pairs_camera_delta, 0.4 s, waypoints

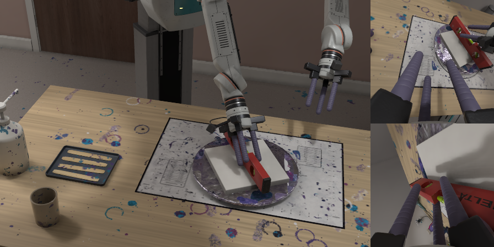R 186 107 1561, 20 96 -22, -65 29 70, 49. L 418 -50 1652, -29 93 -22, -92 -34 -21, 58. Camera 1063, 2 -82 -58

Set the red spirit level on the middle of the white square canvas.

R: position x=-12 y=-72 z=+3 rotation rx=+0.0 ry=+0.2 rz=+0.2 grip=+23 | L: position x=-1 y=+0 z=+0 rotation rx=+0.1 ry=+0.0 rz=+0.0
